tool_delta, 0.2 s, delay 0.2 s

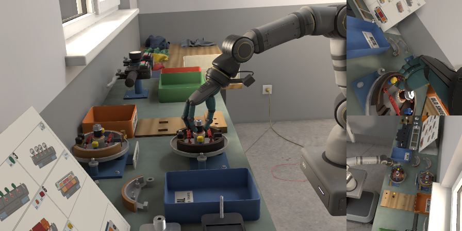R 48 356 905, -4 100 -2, -94 -5 -34, 21, tips 13 22 105, 20 56 105, 6 56 105. Base. Camera 463, -2 34 94, 100 5 0

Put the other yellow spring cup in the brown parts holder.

R502500506500500500501t499500500i500500500m500500500 B500500500
